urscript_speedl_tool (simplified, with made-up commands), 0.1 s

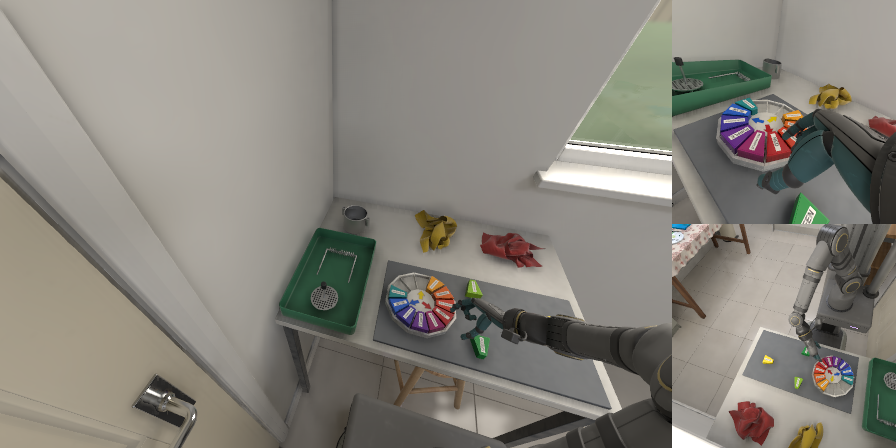R 311 626 304, -54 84 -2, -4 0 100, 39, tips 13 4 105, 12 74 106, 5 37 62. Base. Camera 704, 0 69 73, 100 0 0

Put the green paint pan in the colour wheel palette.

speedl(in_tool([-0.156, -0.080, -0.087, -0.38, 0.15, 0.59]), a=5)
rq_move(131)
set_thumb([0.000, 0.000, 0.000])
set_index([0.000, 0.000, 0.000])
set_middle([0.000, 0.000, 0.000])
set_base([0.000, 0.000, 0.00])
